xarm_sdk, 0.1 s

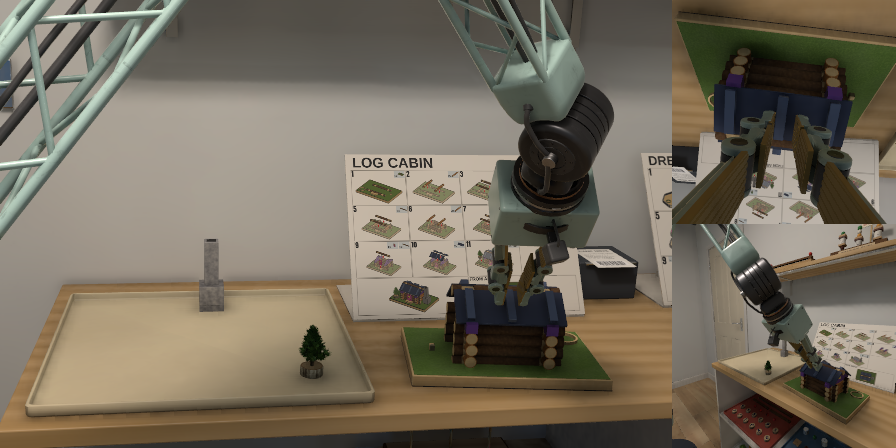R 450 -741 963, 63 -13 -76, 19 98 0, 21. Base. Camera -664 -279 1355, 95 -17 -25, -17 -98 3
arm.set_servo_cartesian([450.2, -741.2, 963.1, -179.9, 40.3, 169.1])
arm.set_gripper_position(103)
base.move(0.0, 0.0, 0.0)

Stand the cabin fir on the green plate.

arm.set_servo_cartesian([449.0, -696.3, 970.8, -184.1, 35.5, 163.2])
arm.set_gripper_position(224)
base.move(0.0, -0.1, 0.0)
